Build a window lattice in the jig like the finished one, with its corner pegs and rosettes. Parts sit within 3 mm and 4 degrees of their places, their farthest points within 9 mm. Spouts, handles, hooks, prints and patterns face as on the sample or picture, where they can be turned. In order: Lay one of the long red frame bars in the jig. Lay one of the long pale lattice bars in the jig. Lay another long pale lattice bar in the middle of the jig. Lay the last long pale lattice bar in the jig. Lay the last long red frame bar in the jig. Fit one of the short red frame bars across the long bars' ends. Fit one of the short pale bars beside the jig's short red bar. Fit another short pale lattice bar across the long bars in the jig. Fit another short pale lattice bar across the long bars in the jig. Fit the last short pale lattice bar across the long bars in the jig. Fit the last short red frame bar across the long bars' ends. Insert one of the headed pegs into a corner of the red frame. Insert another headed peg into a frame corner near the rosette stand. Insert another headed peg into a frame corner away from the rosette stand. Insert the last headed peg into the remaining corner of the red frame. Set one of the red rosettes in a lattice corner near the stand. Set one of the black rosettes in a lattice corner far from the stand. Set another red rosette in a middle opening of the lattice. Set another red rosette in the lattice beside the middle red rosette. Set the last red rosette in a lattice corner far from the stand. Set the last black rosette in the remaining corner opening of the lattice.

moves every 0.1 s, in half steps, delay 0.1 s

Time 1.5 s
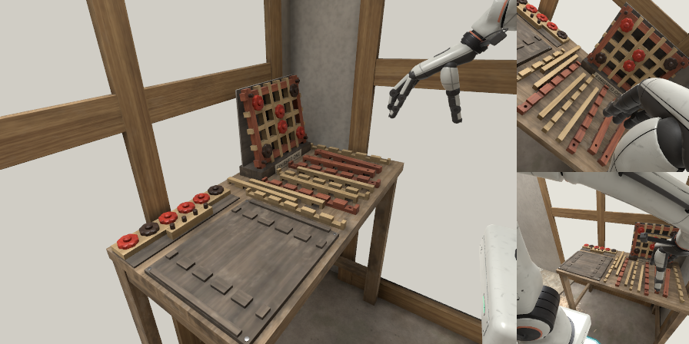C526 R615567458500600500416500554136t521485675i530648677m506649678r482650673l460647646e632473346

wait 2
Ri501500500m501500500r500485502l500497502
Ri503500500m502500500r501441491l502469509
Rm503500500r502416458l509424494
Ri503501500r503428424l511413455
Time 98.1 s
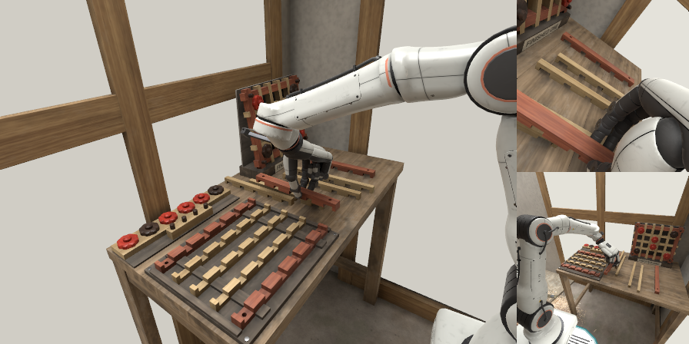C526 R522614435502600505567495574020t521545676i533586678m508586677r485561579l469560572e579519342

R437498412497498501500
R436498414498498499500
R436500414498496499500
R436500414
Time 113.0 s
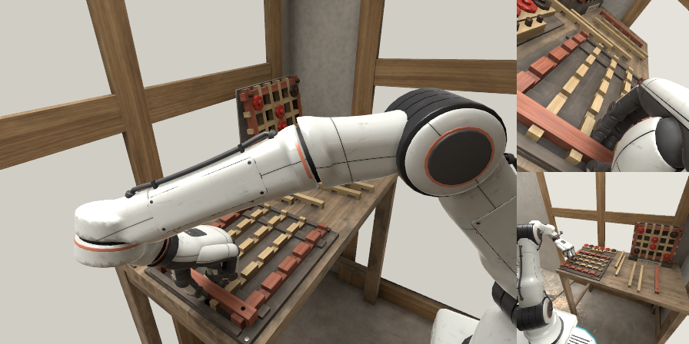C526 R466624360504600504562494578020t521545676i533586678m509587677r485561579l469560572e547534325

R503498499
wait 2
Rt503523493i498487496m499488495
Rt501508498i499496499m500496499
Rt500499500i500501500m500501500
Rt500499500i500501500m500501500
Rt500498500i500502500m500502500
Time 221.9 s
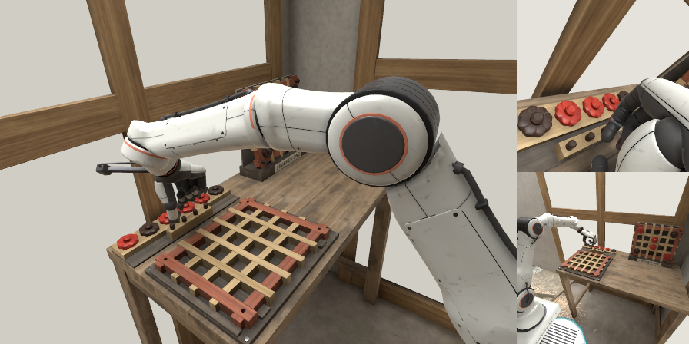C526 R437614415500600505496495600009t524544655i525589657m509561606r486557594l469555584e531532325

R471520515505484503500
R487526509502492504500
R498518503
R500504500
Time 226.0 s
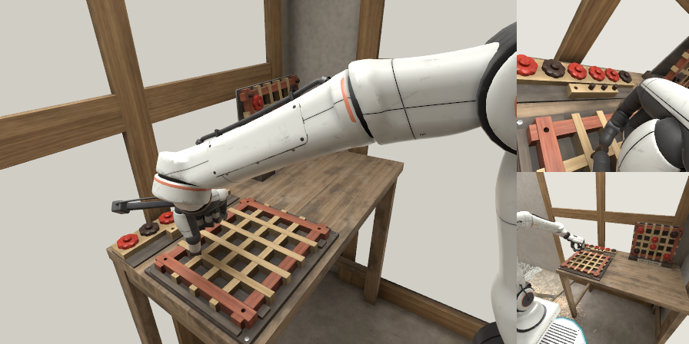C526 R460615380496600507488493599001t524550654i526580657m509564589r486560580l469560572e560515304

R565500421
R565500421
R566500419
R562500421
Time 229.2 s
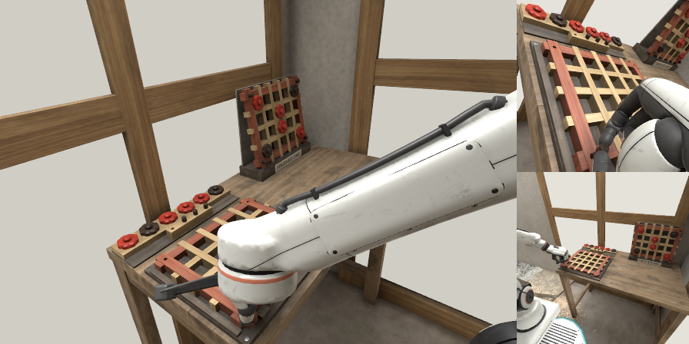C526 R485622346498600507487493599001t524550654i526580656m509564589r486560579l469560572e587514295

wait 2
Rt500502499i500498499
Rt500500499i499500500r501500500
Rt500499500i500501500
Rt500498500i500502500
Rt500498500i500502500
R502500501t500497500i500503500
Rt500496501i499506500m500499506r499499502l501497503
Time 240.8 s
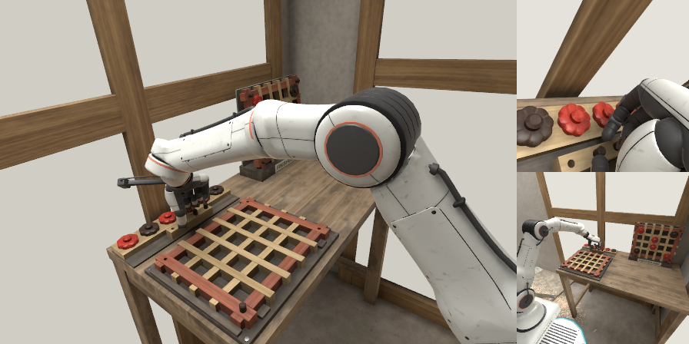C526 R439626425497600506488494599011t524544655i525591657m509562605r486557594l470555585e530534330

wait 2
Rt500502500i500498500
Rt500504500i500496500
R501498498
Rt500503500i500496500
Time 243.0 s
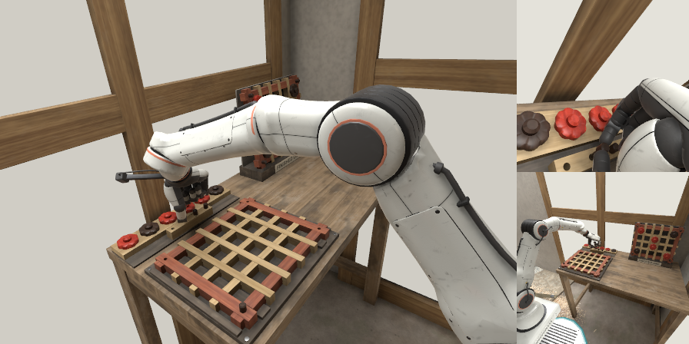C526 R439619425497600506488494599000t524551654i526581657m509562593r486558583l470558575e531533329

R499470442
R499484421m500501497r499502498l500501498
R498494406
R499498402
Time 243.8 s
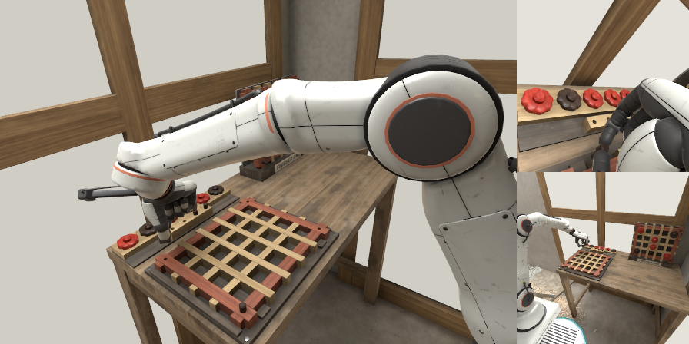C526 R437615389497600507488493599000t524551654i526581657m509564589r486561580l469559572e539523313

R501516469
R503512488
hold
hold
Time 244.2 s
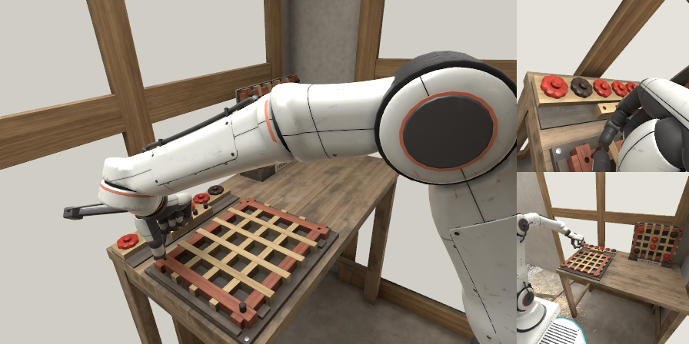C526 R437617385498600506488494599000t524551654i526581657m509564589r486561580l469559572e539523312

hold
hold
hold
R502500501
hold
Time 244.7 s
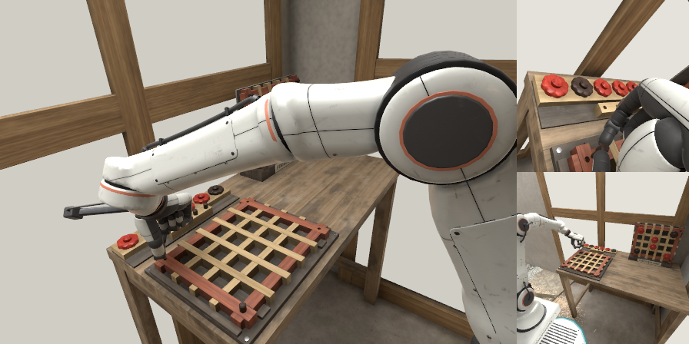C526 R437617385498600506488494599000t524551654i526581657m509564589r486561580l469559572e538523312

hold
R503498499
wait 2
R503504499502500501500
R501510498
R501510498502502501500
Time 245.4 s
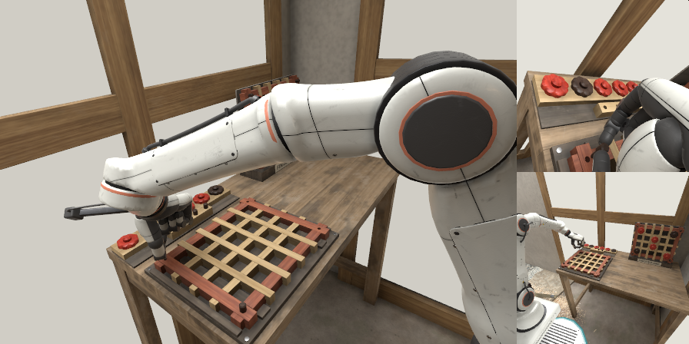C526 R437619385498600506488493599000t524551654i526581657m509564589r486561580l469559572e538523312

R501508498
R503506499
hold
R502500501
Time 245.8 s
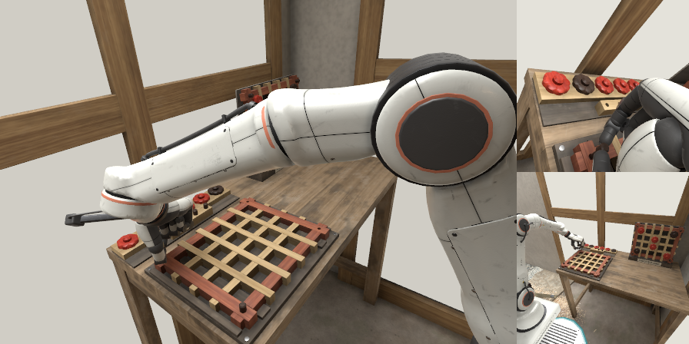C526 R437620385498600507488493599000t524551654i526581657m509564589r486561580l469559572e538524312

R503500499
R503500499
hold
hold
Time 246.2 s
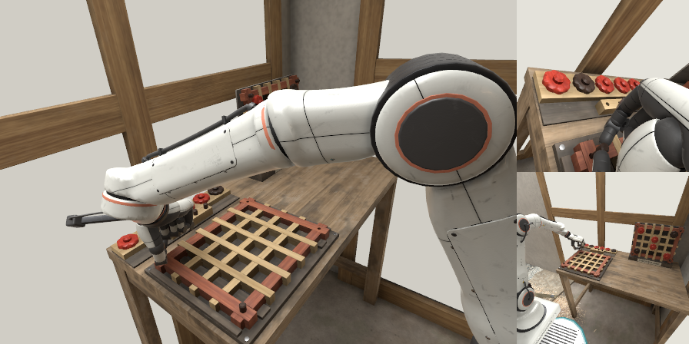C526 R437621385498600507488493599000t524551654i526581657m509564589r486561580l469559572e538524312

R500500500
R502502501
R503502499
R503502499
hold
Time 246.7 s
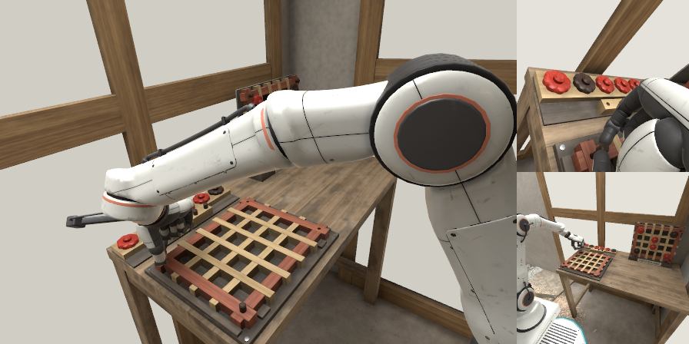C526 R436621385498600507488493599000t524551654i526581656m509564589r486561580l469559572e538524312

hold
hold
Rt500502499i500498499
Rt500500501i500499500
Rt500499500i500501500
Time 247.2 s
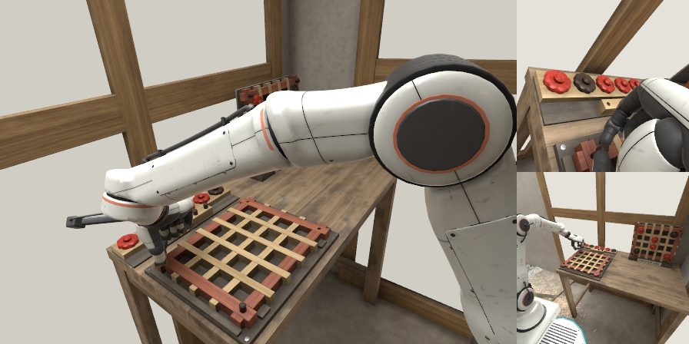C526 R436621385498600507488493599001t524551654i526582657m509564589r486561580l469559572e537524312

Rt500498500i500502500
Rt500498499i500503499
Rt500497500i500503500
Rt500496500i499505500m500499506r500497504l500500503
Rm500499508r500496505l500498505
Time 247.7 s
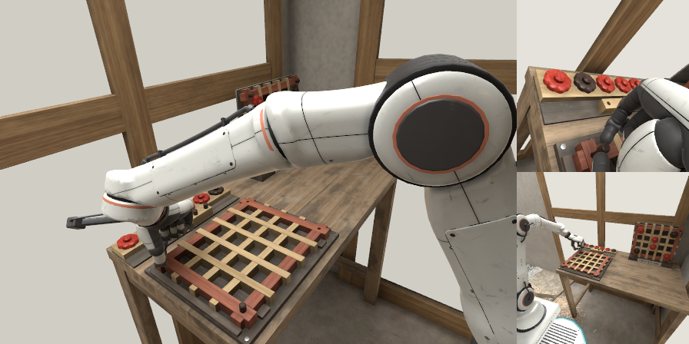C526 R437622385498600507488493599006t524547654i526585656m509564589r486561580l469559572e537524312

Rm500501510r500497509l501497509
Rm500500509r500499505
Rm500499507r500500504l500500504
Rm500498506r500500503l500500503
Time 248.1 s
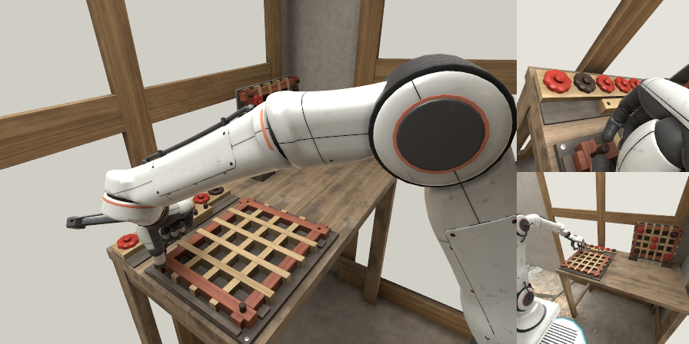C526 R437621385498600507488493599010t524545654i525589657m509563601r486557588l469556581e537524312

R503492499m500500503
R503482499m500500502r500500503l501500502
R502474501499500502500t500505500i500495500r500500503l501500502
R502472501
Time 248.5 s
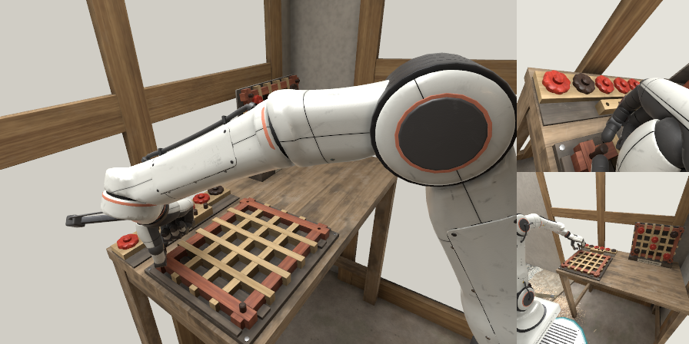C526 R437619384497600507489493599009t524545654i525589657m509562605r486557592l469556584e538523311

R502480501i500495500
R502490501t500502500i500495500
Rt500502500i501495500
Rt500502500i501495500
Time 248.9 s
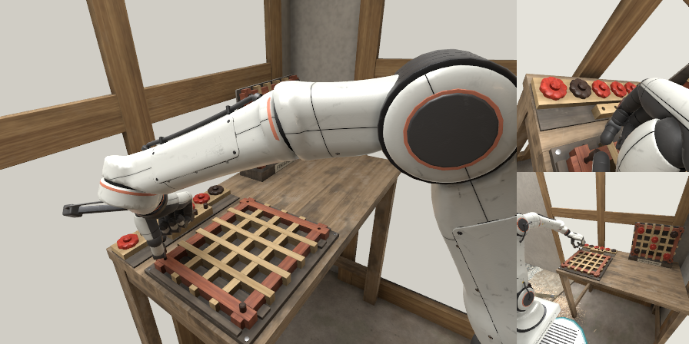C526 R436616385497600507489493599000t524550654i526582657m509561605r486557593l470556585e539523311

Rt500503500i501494500
R502500501t500504500i500495500
R502504501t500504500i500495500
R503508499t500504500
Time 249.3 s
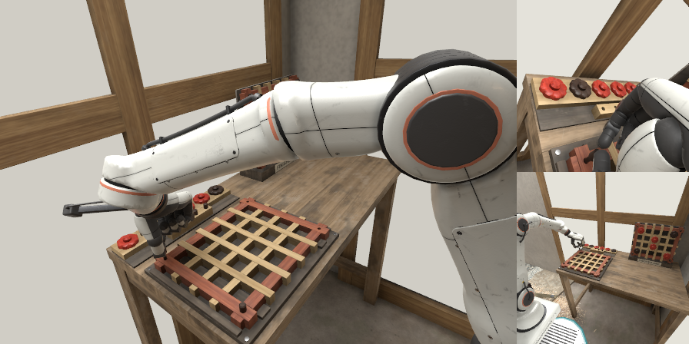C526 R436616385497600507489493599000t524553655i526577657m509561605r486557593l470556585e539523311

R503510499t500504500
R503512499t500504500
R503520499t500501499i500498499
R504524500t502508496i502491496m500500498r500500498l500500497
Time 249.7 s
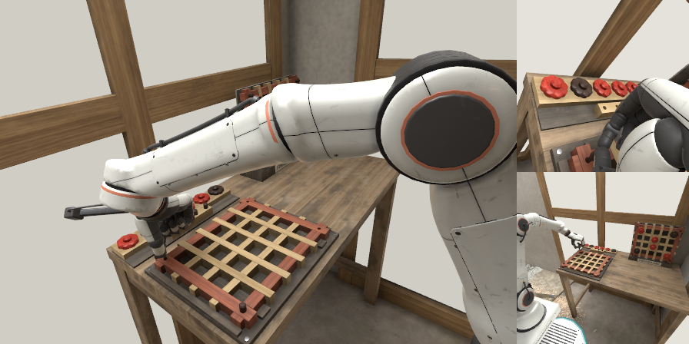C526 R436618385497600507489493599000t524557655i526575657m509561605r486557593l470556585e538523312

R506528499t502514492i503485491m500500495r500500496l501500496
R506534499498500499500t503518491i504482490r500500496
R506538499t503518491m500500495r500500496l501501496
R504538500m500500496r500500496l501501496
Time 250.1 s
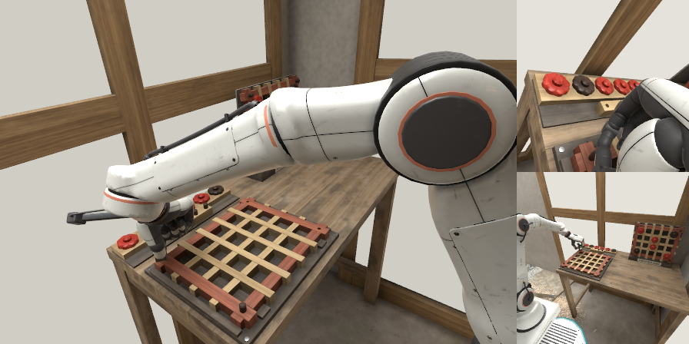C526 R436621385496600506488493599000t524557653i527572654m509561600r486557590l470556581e538524312

R503534499m500500496r500500496
R502528497m500500496r500501496l500501497
Rm500500496r500501496l500501497
R508526498m500500496r499501496l500501497
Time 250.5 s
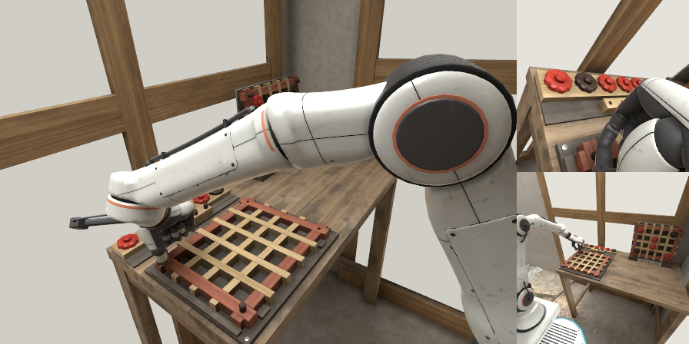C526 R436623385496600506488493599000t524558653i527572654m509562595r486557585l470557577e537524312

R509526501m500500496r499501496l500501497
R505526503499500497500m500501497l500501497
Rm500501498r500502498l500501498
R504526500m500502498r500502499
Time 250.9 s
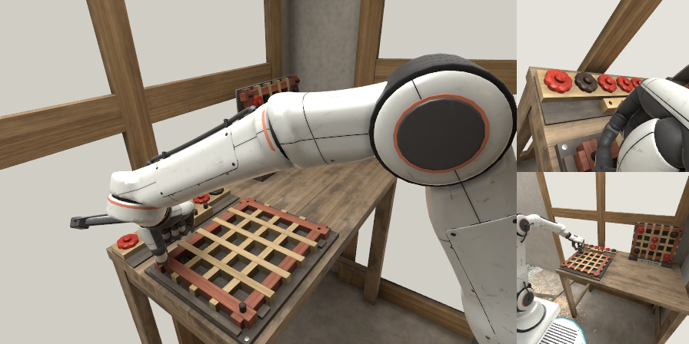C526 R436623385496600506488493599000t524557653i527572654m509562591r486558580l469559573e537524312

Rr500502499
Rr499502499
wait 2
R504504500
R504482500
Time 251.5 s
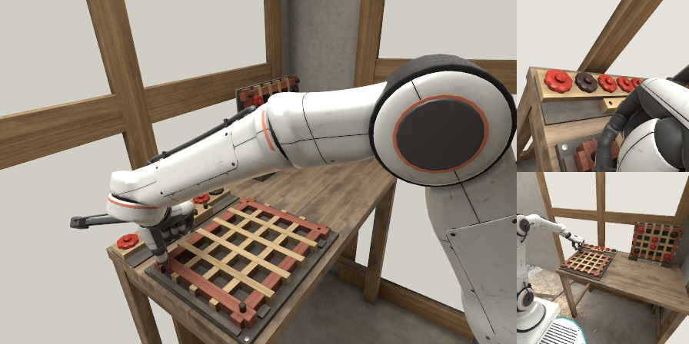C526 R437622385497600506488494599000t524557654i527572655m510564589r485561579l469559572e537524312

R503466499
R503456499t503519490
R503472499
hold
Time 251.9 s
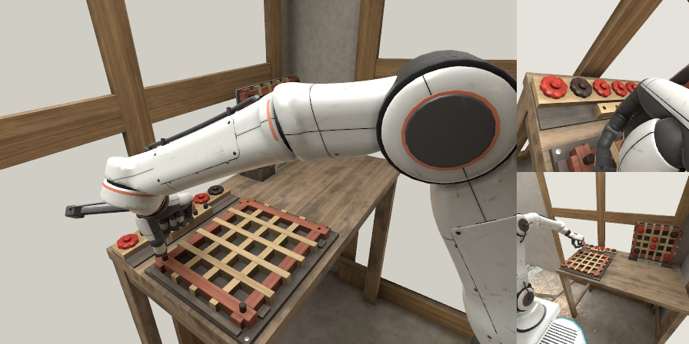C526 R437616385497600506488494599000t524557654i527572655m510564589r485561579l469559572e539523312

Rt504519490
R503498499
Rt503516491i503486491m500501498r500501498l500501499
Rt502512494i502490494m500501496r500501497l499501497
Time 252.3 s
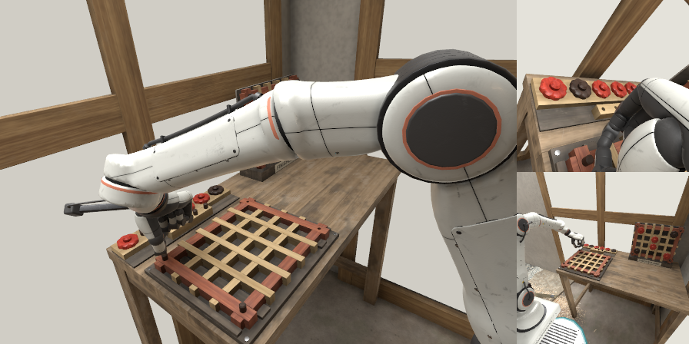C526 R437616385497600506488494599000t524558654i527572655m510564588r485561579l469560572e539523311

R501508498t502507496i502495497r500501497
R502522494t501501498i501500499m500501496r500501497l499501498
R502528494t500498499i500503500m500500501r500501500l501500500
R502522497m500499505r500499504l502498504
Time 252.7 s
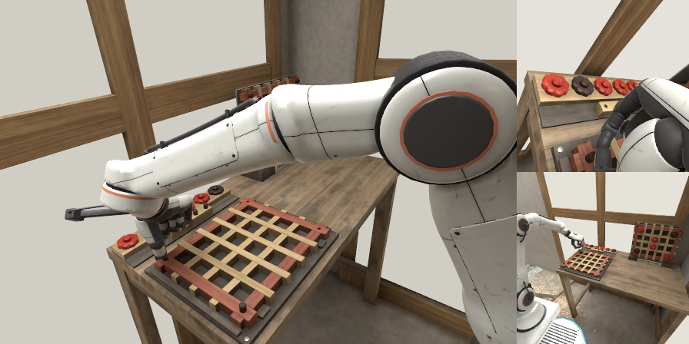C526 R436620384497600506488494599000t524556653i528574655m510565584r486562576l467561569e538524312

R503516499t500499500m500498508r500498506l502497506
R503516502t501503499i501497499m500498508r500497507l502497506
R503518502t502511495i502490495m500499506l501499504
R503522502t503518491i503484491m500500502r500500501l501500501
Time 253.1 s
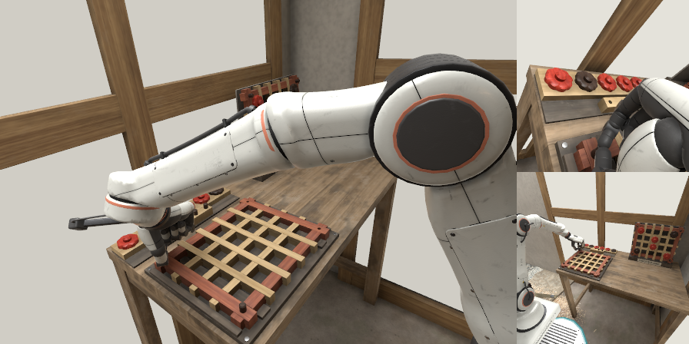C526 R436623385496600506488493599000t524557652i528573654m510563594r486559584l469557576e537524312

R503524499i503484491m500501498r500501498l500501498
R501524498499500497500t503517492m500500496r500501497
R503522499i503485493m500501496r500501497l500501497
R507522500t504518493r500501497
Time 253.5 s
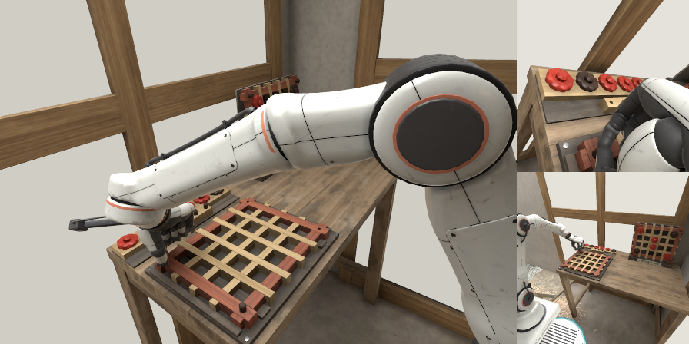C526 R436623384496600506488493599000t523557652i527572653m510563591r486560581l469558574e537524312

R508522503
R507524504t504518492
R504524505i503484492m500500499l501501500
Rt504519492
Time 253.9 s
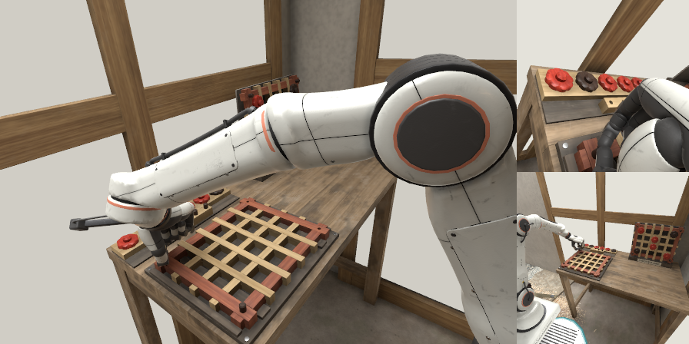C526 R436623385496600506488493599000t523557652i527572654m510564589r486561579l469559572e537524312

hold
R504524500
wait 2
R505502503
R505482503
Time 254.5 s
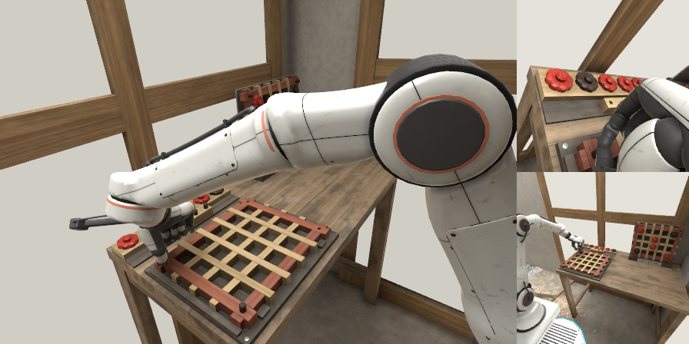C526 R437623385497600506488494599000t523558653i527572655m510564589r486561579l469560572e537524312

R503464502r499501500
R503456499i503483490
R503472499t504518490
hold
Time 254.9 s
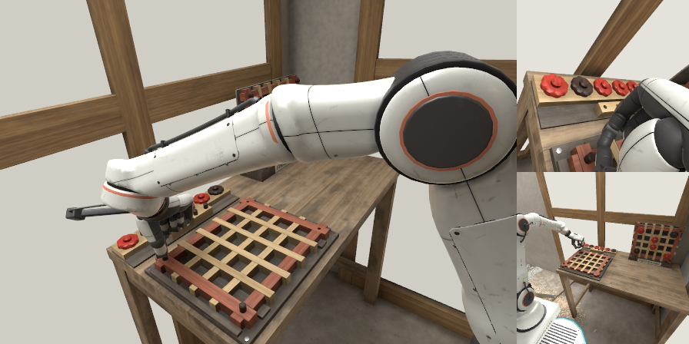C526 R437616385497600506488494599000t523558654i527572655m510564589r485561580l469560572e539523312

hold
hold
R506498520t504516491i503486491m500500499r500501498l500500499
R511498543t503508494i502494495m499499502r500499501l501499501
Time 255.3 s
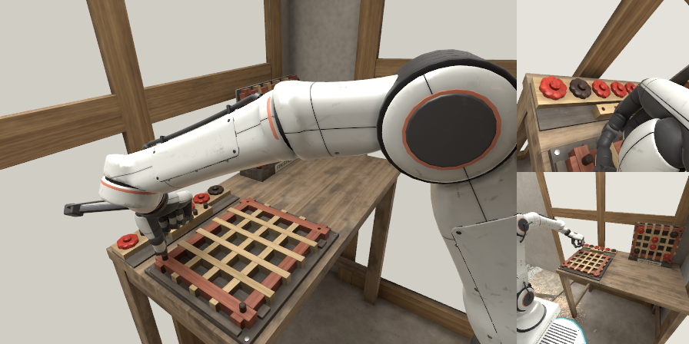C526 R437616385497600506488494599000t523558654i527572655m510564589r485561580l469560572e539523312

R515500566t502494498i500508499m499499506r501497506l501497507
R515500581t501485501i498518502m500496512r501496513l501498508
R516500593t500484502i498519503m500498512l501497510
R517500599t499489502i497512502m500499510r500499506
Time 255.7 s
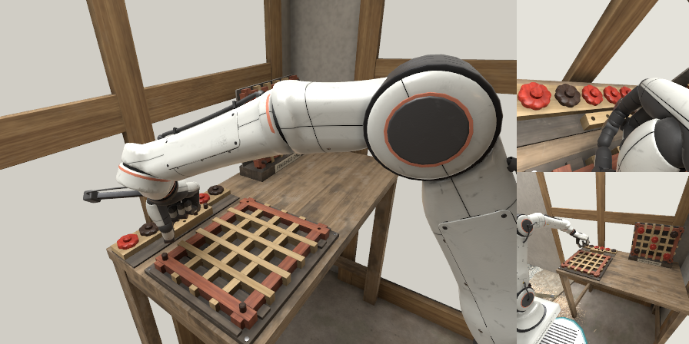C526 R440616404498600506488494599007t524546654i526588657m509560600r487557590l469557580e537526319

R520498603i499503500m500501506r499500503
R520498598t501500500m500501503r499500502l500500502
R519500593t501501500i500499500
R513504580
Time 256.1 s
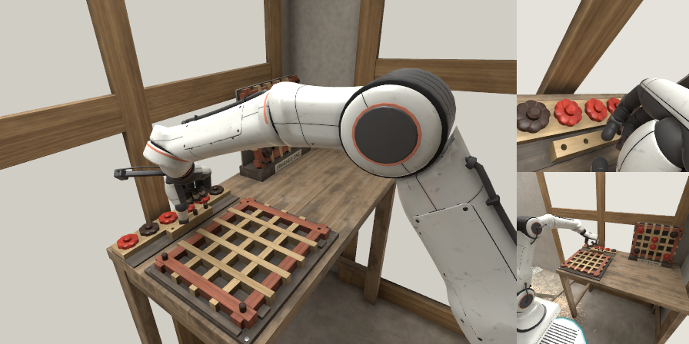C526 R444617425498600505488495599013t524542654i525591657m509562605r486557593l469555585e535530328

R509514553t500501500
R506522528
R504516509
Rt500501500
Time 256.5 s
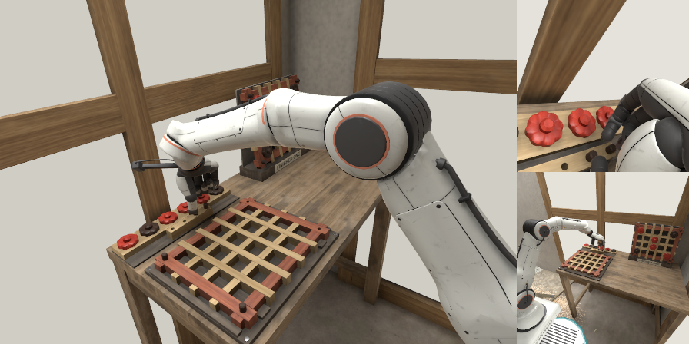C526 R446621433498600506488494599012t525543654i525591657m509562605r486557594l469556585e533533333

hold
hold
hold
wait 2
R499498497
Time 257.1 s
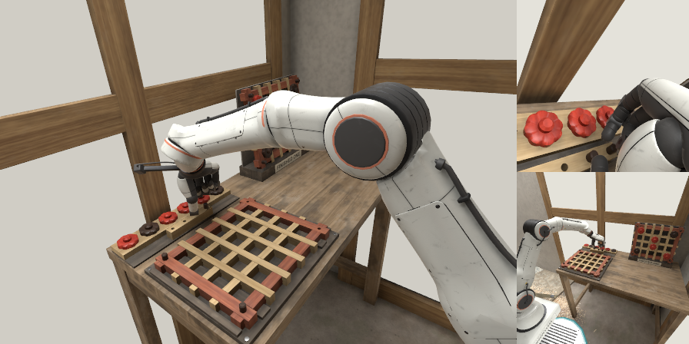C526 R446621433498600506488493599011t525544654i525591657m509562605r486557594l469556585e533533332

hold
hold
hold
R503512499
R503526499499500502500
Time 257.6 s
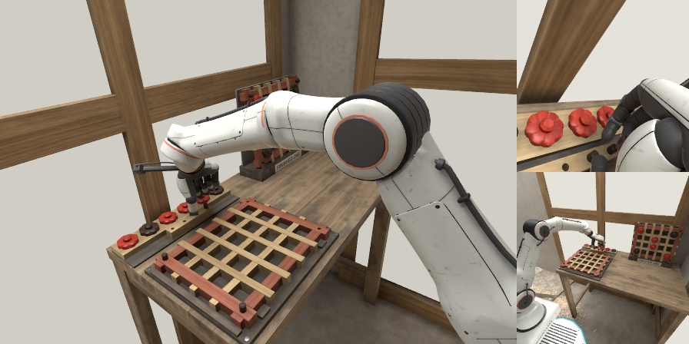C526 R445621433497600506488493599011t525544654i525591657m509562605r486557594l469556585e533533332

R503530499
R503524499
hold
R501502498
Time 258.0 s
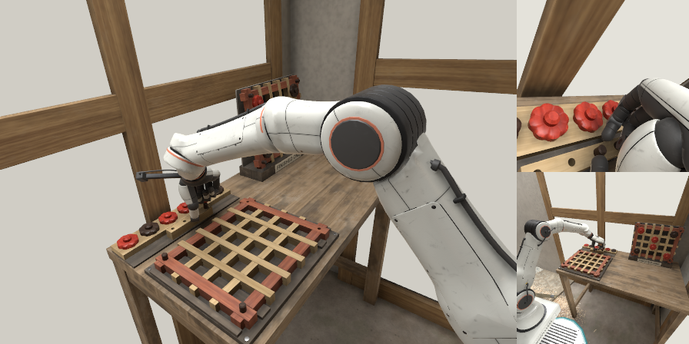C526 R446627433497600506488494599011t525544654i525591657m509562605r486557594l469556585e533534333

hold
Rt500502500i500498500
Rt500504500i500496500
Ri500496500
Ri500496500
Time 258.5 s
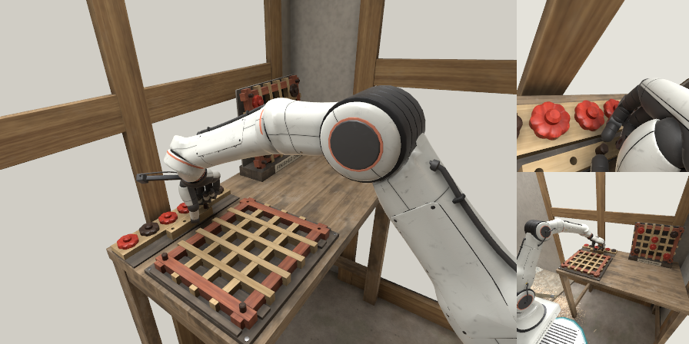C526 R445627433497600506488494599006t525547654i525588657m509562605r486557594l469556585e532534333

Rt500502500i501496500
Rt500502500i501496500
Rt500503500i501496500
Rt500503500i500496500
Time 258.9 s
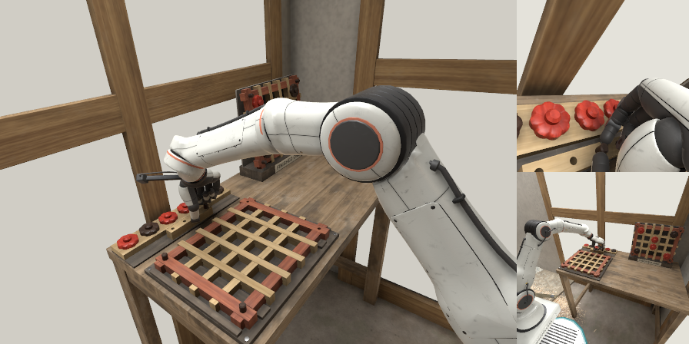C526 R445627433497600506488494599002t525549654i526583657m509562605r486557594l469556585e532534333

Rt500503500i500495500
Rt500500499i500499499l501500499
Rt500502498i500497497m500500497r500500497l501500497
Rt500503498m500499495r500500496l501501496
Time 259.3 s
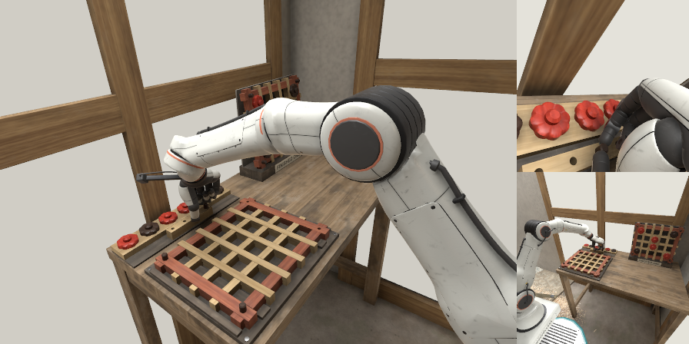C526 R445627433497600506488494599001t525550654i526581657m509562605r486557593l470556584e532534333

R503496499t500504499i500495498r500500496
R503488499m500500495r500500496l501501496
R502478501m500500495r500500496
R500474500t501504498r500501496l501501497
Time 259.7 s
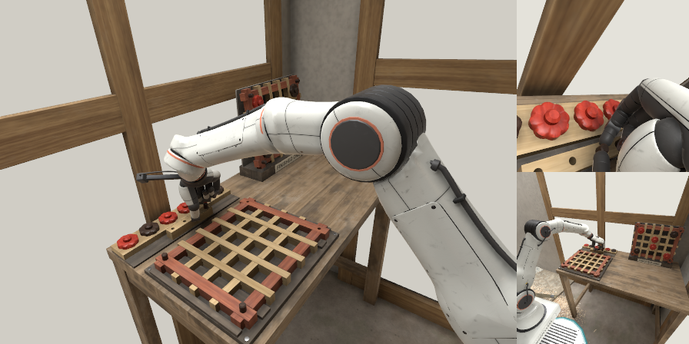C526 R446625433497600506488494599000t524550654i526580656m509561598r486557587l470557579e533534333

R501474498m500500496r500501496l500501497
R504466498m500500496r500501496l500501497
R512458496
R541464488m500501496r500501496l500501497
